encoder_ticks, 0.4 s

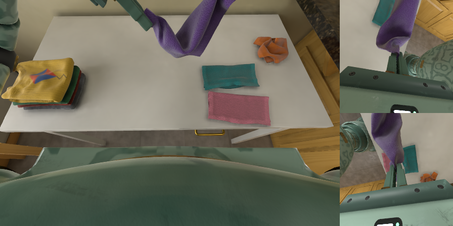R joints 134 30 -96 96 -101 122 -64, 449 -119 1168, 0 0 -100, 100 0 0, 5. L joints 81 31 -43 113 139 -116 41, 427 53 1109, -5 -60 -80, -97 -16 18, 4. Torso joints 283. Base. Head 0 69. Camera 145 0 1292, 36 0 -93, 0 -100 0
3575,2385,959,3145,900,3432,1319,5,2970,2400,1554,3334,3626,731,2512,4,283,0,0,2048,2049,2830

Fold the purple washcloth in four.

3536,2410,958,3193,887,3391,1358,0,3176,2389,1419,3237,3780,584,2526,5,283,0,0,2048,2049,2830
